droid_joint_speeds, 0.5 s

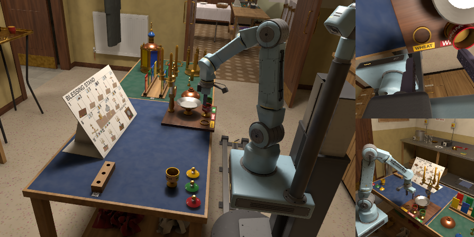R joints 48 5 14 128 -17 56 -46, 336 -192 146, 0 0 -100, -3 -100 0, 64. Torso joints 414. Base. Camera 331 1065 731, 9 -87 -48, -99 -14 6

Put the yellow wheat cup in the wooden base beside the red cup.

[-0.44, -0.16, 0.33, 0.10, 0.05, 0.07, 0.69, 0.11, 0.000, 0.000, 0.000, 0.000]
